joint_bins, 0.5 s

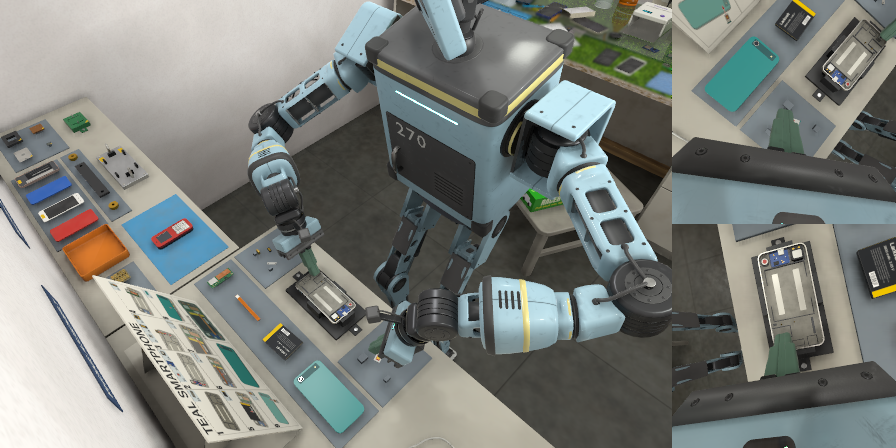R joints 64 33 -65 105 -108 73 -29, 423 -54 905, 0 47 -88, 100 1 0, 0. L joints 97 59 -100 110 -93 47 -12, 478 214 955, 25 -43 -87, -88 -48 -1, 0. Torso joints 495. Base. Camera 810 514 1845, -42 -51 -75, -74 67 -4

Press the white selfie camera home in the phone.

126 128 127 125 126 125 126 0 128 128 128 128 128 128 128 0 128 128 128 128
